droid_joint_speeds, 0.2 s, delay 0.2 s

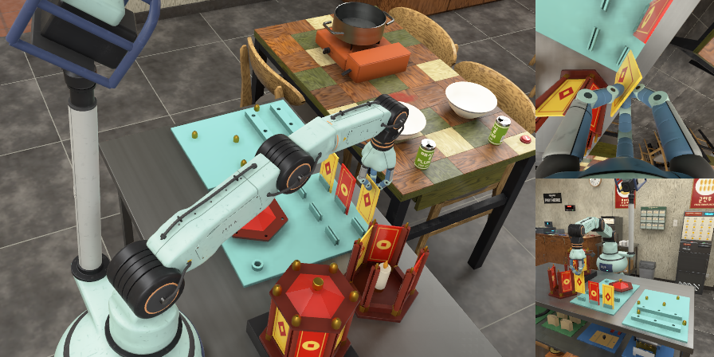R joints -11 60 34 -2 79 15, 689 128 1022, 4 -1 -100, 100 -7 4, 0, tips 0 -9 146, 5 4 146, -6 4 146. Torso joints 312. Base. Camera -242 -743 2186, 40 60 -69, 87 -49 8

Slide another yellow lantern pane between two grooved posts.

[0.15, -0.33, 0.06, 0.00, 0.21, -0.16, 0.95, 0.000, 0.000, 0.000, 0.000, 0.000, 0.000, 0.000, 0.000, 0.000, 0.000, 0.000, 0.000, 0.00]
